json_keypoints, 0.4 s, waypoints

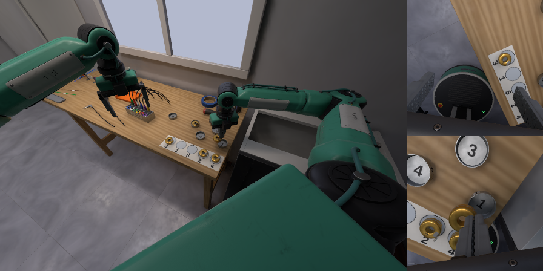R 460 -315 78, 0 0 -100, -24 -97 0, 1. L 614 -1 242, 0 0 -100, 0 -100 0, 110. Camera 124 -39 555, 58 -32 -75, -48 -88 0
{"right": {"points": [460.3, -315.8, 197.8, 462.5, -305.2, 77.9, 457.3, -325.8, 77.8]}, "left": {"points": [614.4, -1.0, 361.6, 614.2, -65.7, 241.5, 614.2, 64.3, 241.7]}}

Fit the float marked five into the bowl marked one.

{"right": {"points": [453.1, -343.6, 185.8, 454.3, -333.2, 65.9, 449.3, -352.8, 65.8]}, "left": {"points": [614.2, -1.0, 361.3, 614.0, -65.8, 241.2, 614.0, 64.2, 241.4]}}
